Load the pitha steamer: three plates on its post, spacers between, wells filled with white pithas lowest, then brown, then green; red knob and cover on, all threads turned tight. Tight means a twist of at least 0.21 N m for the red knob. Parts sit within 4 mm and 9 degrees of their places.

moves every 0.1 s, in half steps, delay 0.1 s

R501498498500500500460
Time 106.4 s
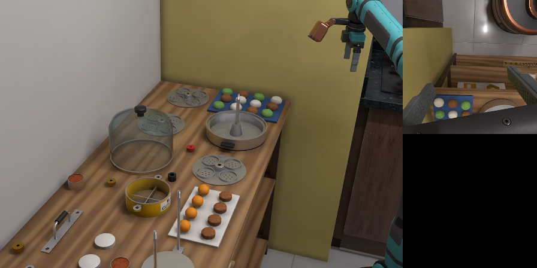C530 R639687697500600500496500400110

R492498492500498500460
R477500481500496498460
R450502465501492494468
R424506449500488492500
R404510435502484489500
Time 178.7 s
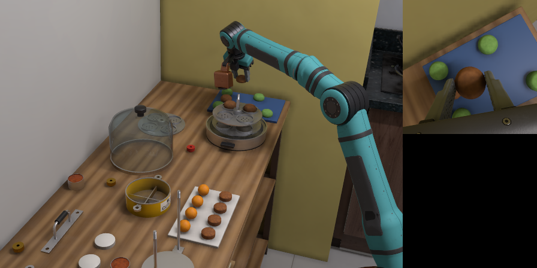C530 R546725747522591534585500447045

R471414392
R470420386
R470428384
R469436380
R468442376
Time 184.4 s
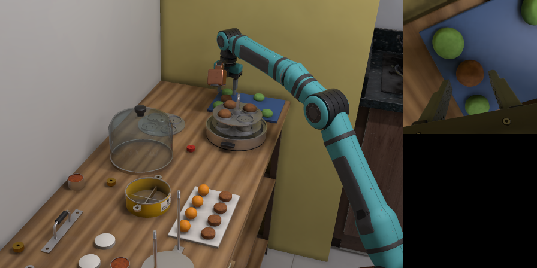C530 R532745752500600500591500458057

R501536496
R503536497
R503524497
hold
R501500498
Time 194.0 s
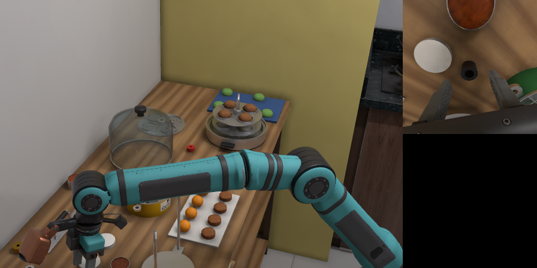C530 R434748493486599490558500419057

R502510501500500500482
R502524500
R502534500
R502534500
R502522501
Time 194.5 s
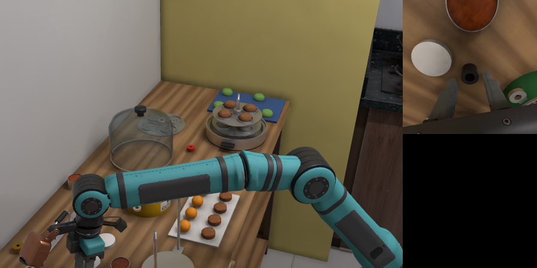C530 R433752493486599490558500419039

hold
hold
hold
R502498501500500500481
hold
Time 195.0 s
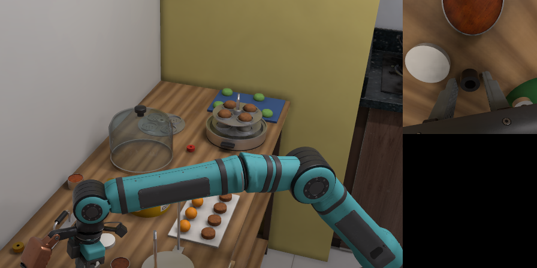C530 R433755493486599490558500419039

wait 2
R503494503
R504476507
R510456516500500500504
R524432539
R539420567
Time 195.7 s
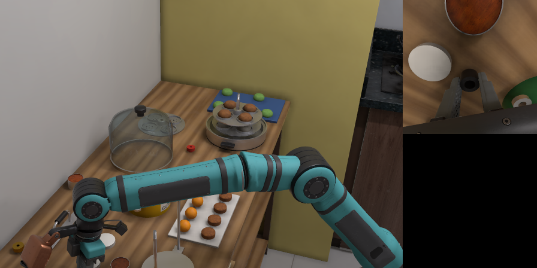C530 R434753493486599490558500419027

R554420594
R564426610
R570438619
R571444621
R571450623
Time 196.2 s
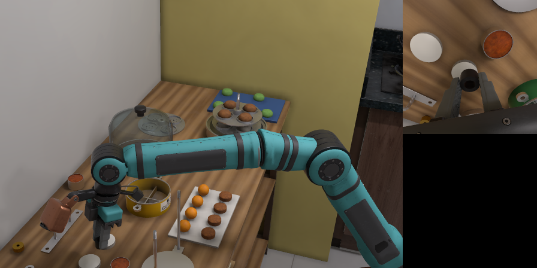C530 R444738511486599490558500419027

R572454625
R574458626
R574460626
R574462626
R574464626
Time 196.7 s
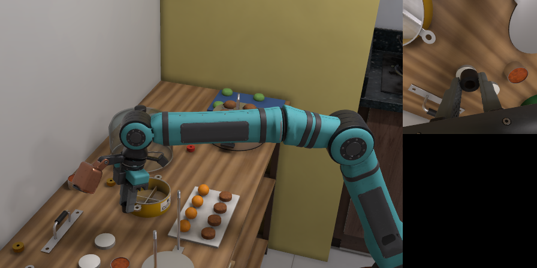C530 R458729537486599490558500419027

R574466626
R574468626
R574468626
R574470626
R576470626
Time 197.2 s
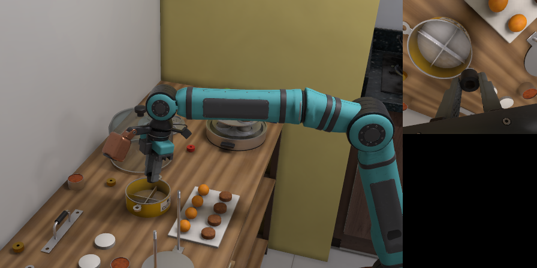C530 R472722564486598490558500419027

R574474626
R574474626
R574476626
R576474626
R576474626
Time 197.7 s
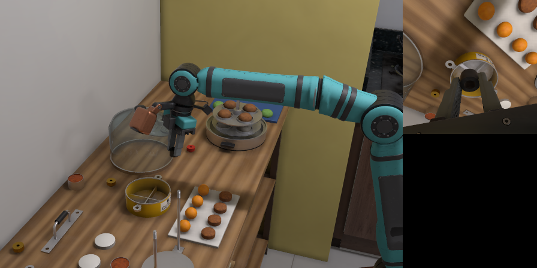C530 R487717590486598489558500419027

R576478626
R574478626
R574480626
R574480626
R575482628
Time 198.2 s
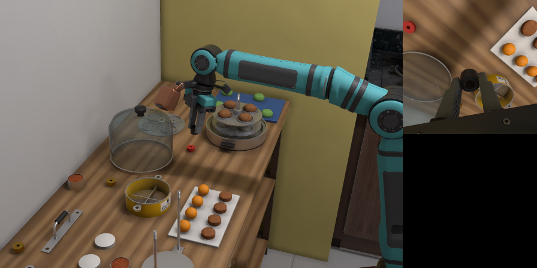C530 R502713617486598489558500419027

R576482626
R576482626
R576484626
R574484626
R574486626
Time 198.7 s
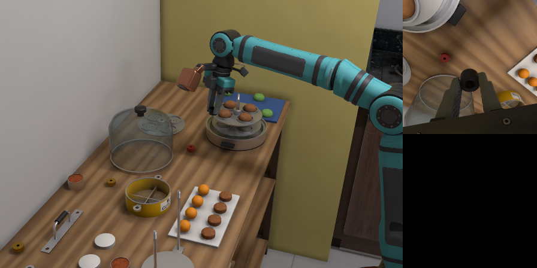C530 R517709644486598489558500419027

R574488626
R576490626
R572494618
R565498608
R552504586
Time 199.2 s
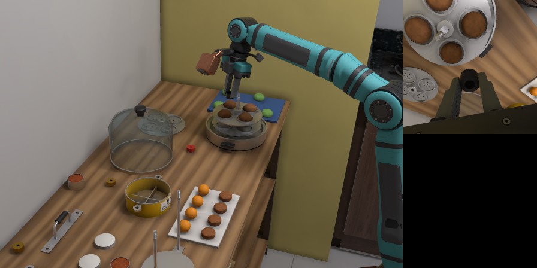C530 R531707671486598489558500419027

R540508562
R523506536
hold
R505498503
hold
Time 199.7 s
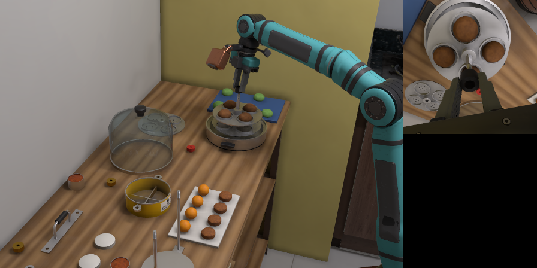C530 R538709684486598490558500419027

hold
hold
R501498498
R501498496
R501498494
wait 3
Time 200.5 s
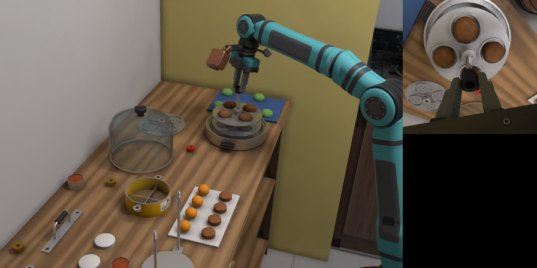C530 R538709684486599490558500419027

R503500497
R503504497
R503514497
R502524500
R502538500
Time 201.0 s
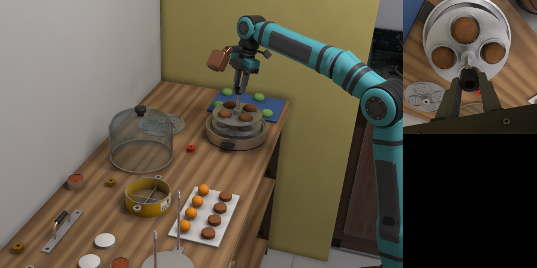C530 R539711684486599490558500419027

R502548500
R501556498
R503560497
R501554498
R501542498
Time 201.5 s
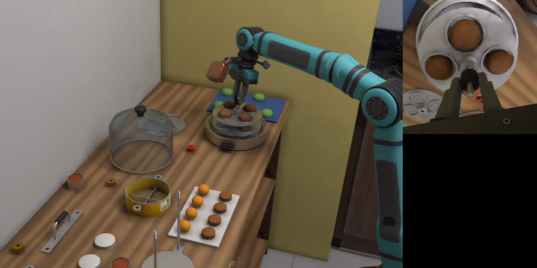C530 R539722684486599490558500419027

R501524498
hold
hold
hold
R503498497500500500530
hold
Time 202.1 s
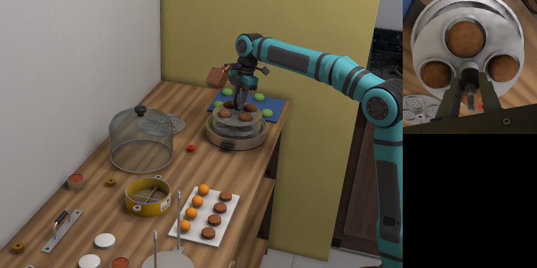C530 R539726684486599490558500419027

hold
R501496498
R501486498
R500466498
R490436500
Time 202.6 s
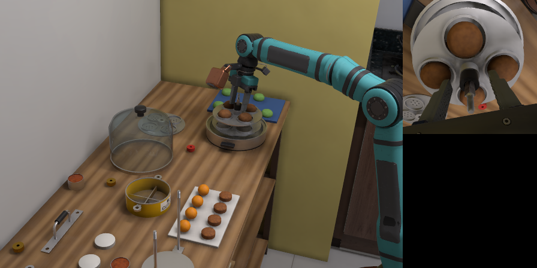C530 R539726684486599490558500419057

R475408506502502500500
R448402513503504497500
R415414521505506495500
R387444526504506493500
R369478530504506493500
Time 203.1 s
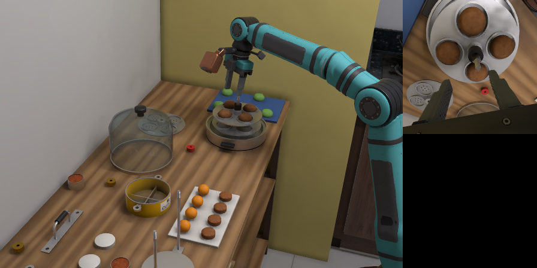C530 R532710686487599492557500418057

R365506531504506493500
R365526531504508493500
R367542530504508493500
R369556530504508493500
R375566528504506493500
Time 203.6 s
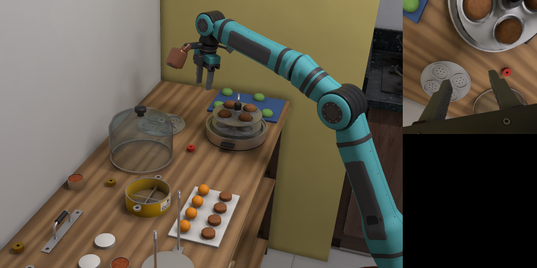C530 R504711692493600495552500415057

R381572527505506495500
R387580526505506495500
R395588524505506495500
R406596521505504495500
R424602517503504495500
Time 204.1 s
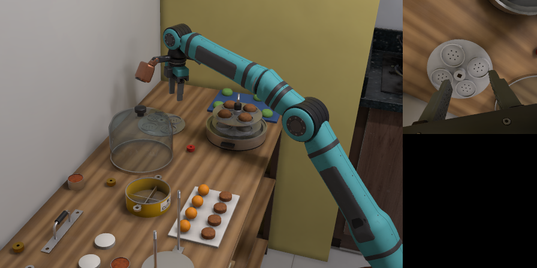C530 R479727698498600498548500412057

R448596513
R470582505
R488558501
R500530498
R501510498
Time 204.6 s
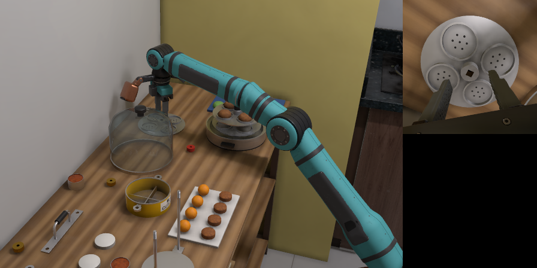C530 R467746700500600500547499412057

hold
hold
hold
R502508500
R503520497
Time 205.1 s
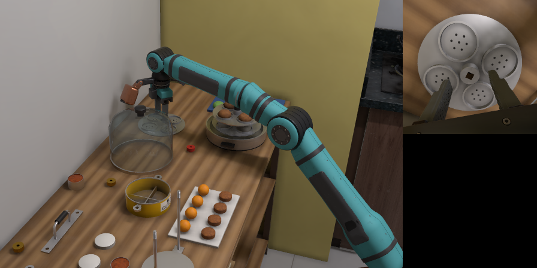C530 R467748700500600500547500412057

R503530497
R503530497
R501520498
hold
hold
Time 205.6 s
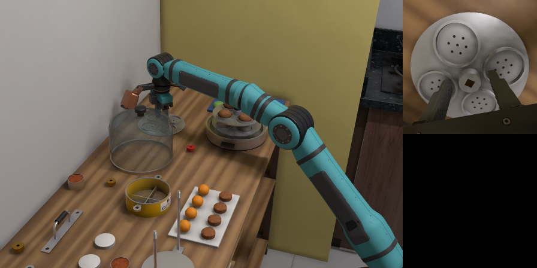C530 R467754700500600500547500412057

hold
R501496498500500500465
hold
hold
hold
R504494499
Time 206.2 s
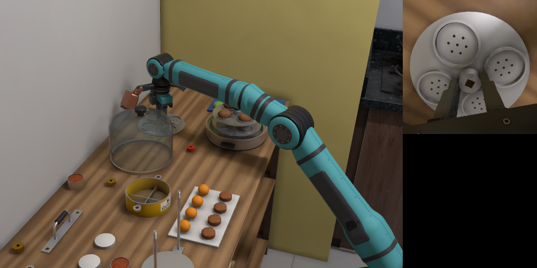C530 R467754700500600500547500412031

R504476499
R506454499
R513418495
R523392492
R540376488502502500500
R556374484
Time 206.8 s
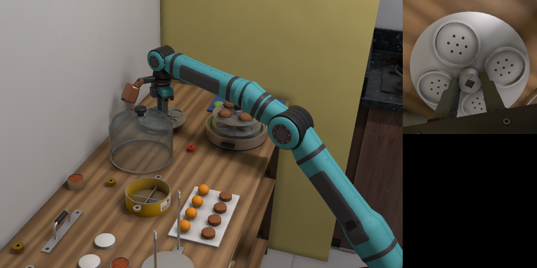C530 R469744700500600500547500412031

R575380480500504500500
R591388476
R604402472500504500500
R612414471
R620426469500504500500
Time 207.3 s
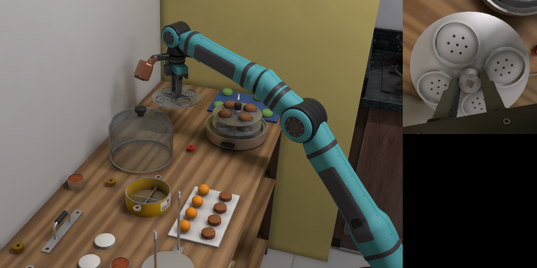C530 R484721697500600500545500411031

R624436468500504500500
R630446466500504500500
R634454465500504500500
R636464465500504500500
R636472465500506500500
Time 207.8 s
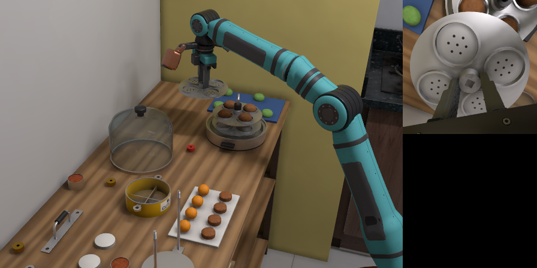C530 R509708691500600500543500410031

R628484467
R614494468500504500500
R591508476
R566516482500502500500
R538514489
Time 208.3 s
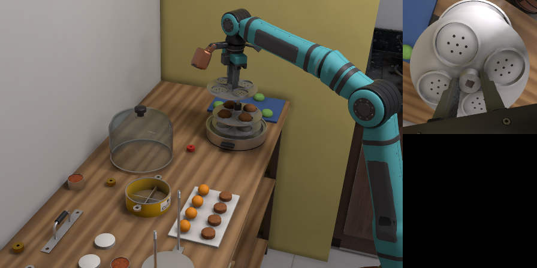C530 R534706685499600500540500408031

R517506494
hold
hold
R501498498
R501502498
R501512498
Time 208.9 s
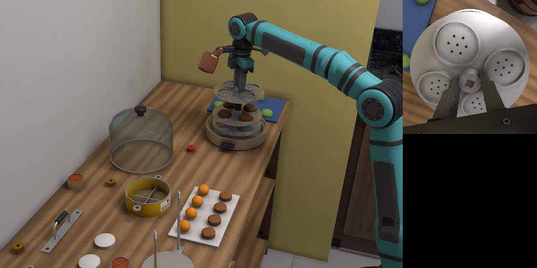C530 R539708684500600500539500408031

R501522498
R503536497
R501546498
R501546498
R501540498
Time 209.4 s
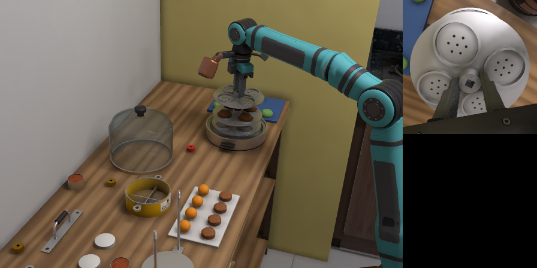C530 R539714684500600500539500408031

R501526498
hold
hold
hold
hold
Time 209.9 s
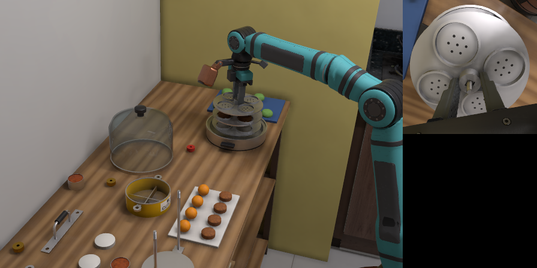C530 R539720684500600500539500408031

R504498499500500498526
hold
hold
R501496498
R501484498
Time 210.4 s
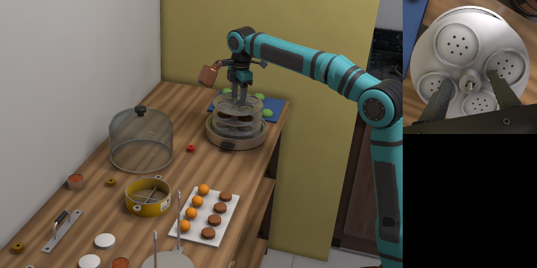C530 R539721684501600499539499408057

R501466498
R502448500
R501436504
R500442525502500500500
R500456558503500497500
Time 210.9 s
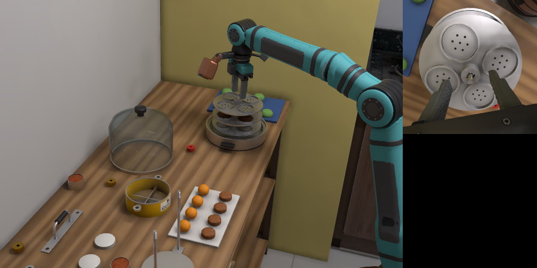C530 R539713684501600500539499408057

R498478593504498493500
R497494622504496491500
R496506637504496491500
R497514641504496491500
R497522641504496491500
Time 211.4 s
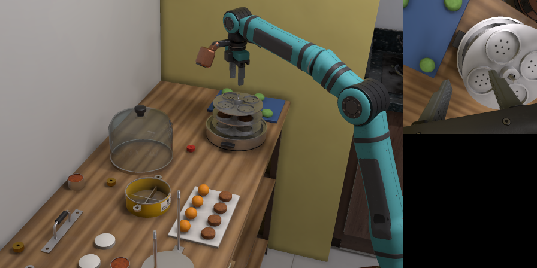C530 R537710706505600502541500409057

R497528641506496490500
R497534639506496490500
R496538637506496490500
R495546633506496490500
R497552632506496490500
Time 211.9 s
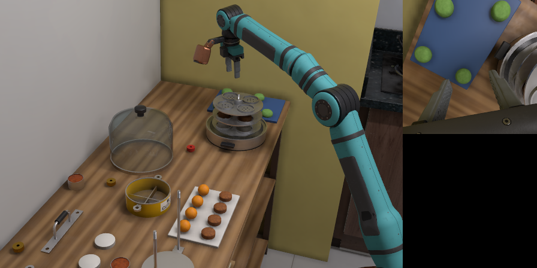C530 R536716735511599505544500410057

R498562626504496491500
R496572620504496493500
R497584606504496493500
R499592587
R500588560503498495500
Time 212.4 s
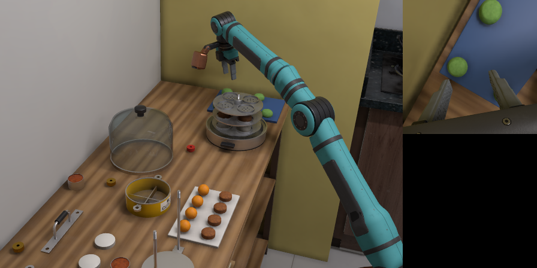C530 R534731761517598508546500411057

R502578534
R502556516
hold
R502510500
hold
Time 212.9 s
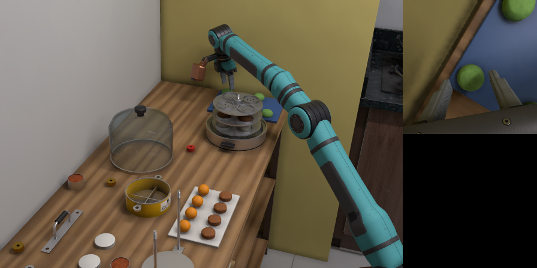C530 R534745767519598509547499412057

hold
hold
R501510498500500500497
R502524500500500500496
R501536498
R501536498
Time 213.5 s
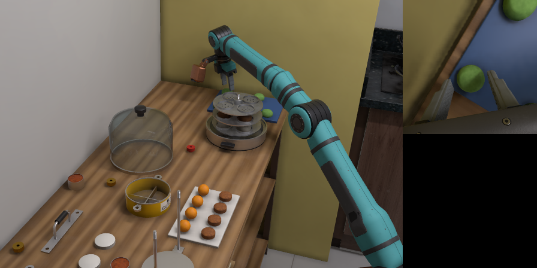C530 R534747767519598509547499412053

R503524497
hold
hold
hold
R501496498
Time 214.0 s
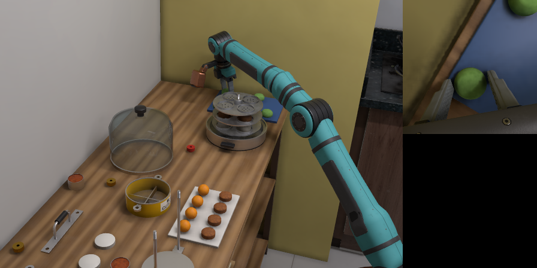C530 R534752768519598509547499412053

hold
R501496498502500500497
R501496498502500500496
hold
R501496498500500500497
hold
R501498498500500502497
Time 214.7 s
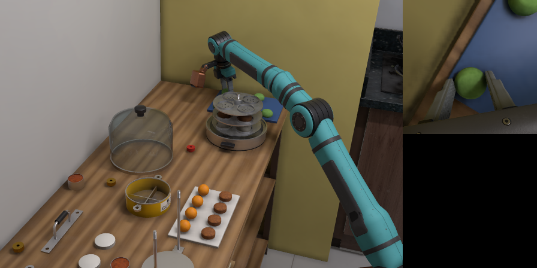C530 R534752767519598510547500412047

hold
hold
R501486498
R503468495
R504438485500500500497
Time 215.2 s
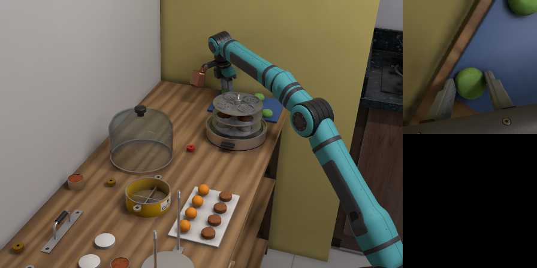C530 R534752767518598510547500412045

R510410467500500500496
R514396441500500500508
R519394417
R522404398
R525416385
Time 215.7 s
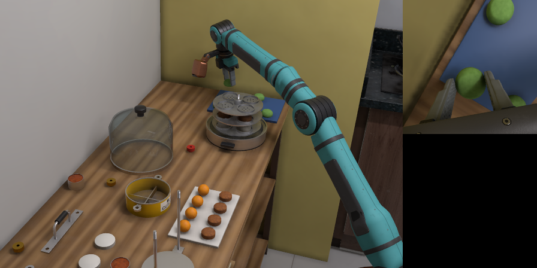C530 R536736760518598510547500412044

R529428375
R530438371
R531448367498500500500
R531454365
R530462363
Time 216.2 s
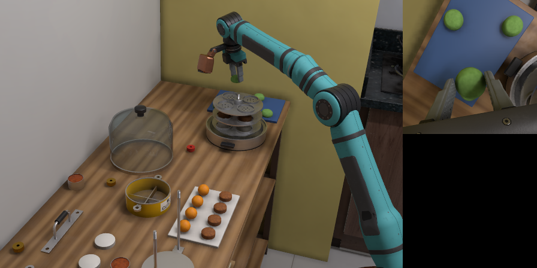C530 R542722735518598510547500412045

R532466362
R532474360
R532480362
R528490372
R526500387
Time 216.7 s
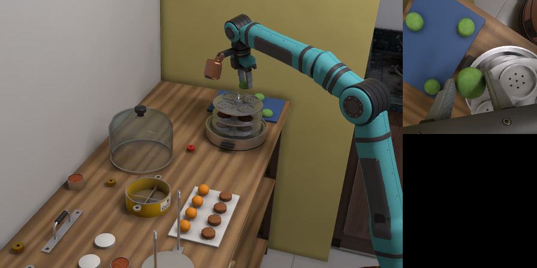C530 R548716707518598510547500412045

R519514417
R512526450
R506526476
hold
hold
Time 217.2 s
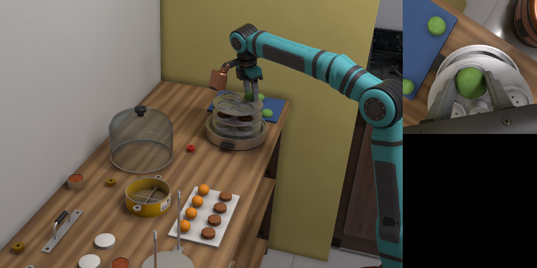C530 R552719691518598509547500412045

R501498498
hold
hold
R501498498500500500512
hold
R503496497
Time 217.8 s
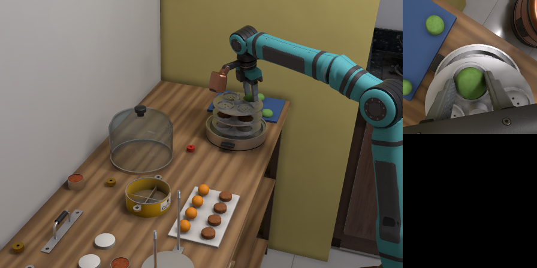C530 R552720691518598509547500412055

hold
R504486499
R503470503
R508458523
R516454556
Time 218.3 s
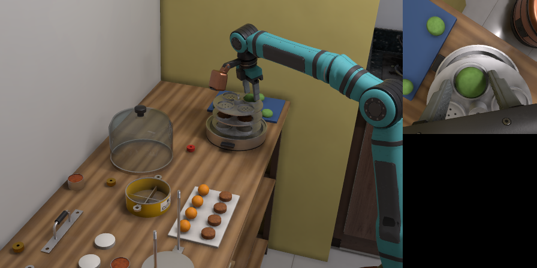C530 R552718691518598509547499412057

R524464589
R532480614
R535500625
R536514629
R536526629
